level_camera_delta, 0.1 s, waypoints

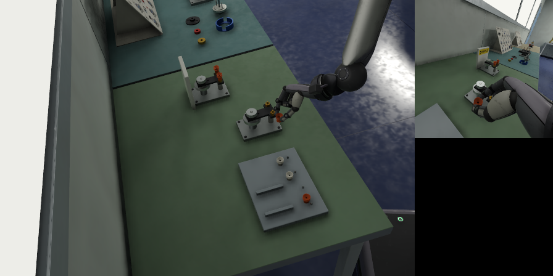R 86 708 691, -56 77 -31, -48 0 88, 6, tips 13 26 104, 13 50 105, 6 38 53, -8 36 47. Base. Camera 817, -11 74 66, 99 15 0

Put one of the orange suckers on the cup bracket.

R482504584501500499494t500512496i502489496m500500500r500499501 B500499500
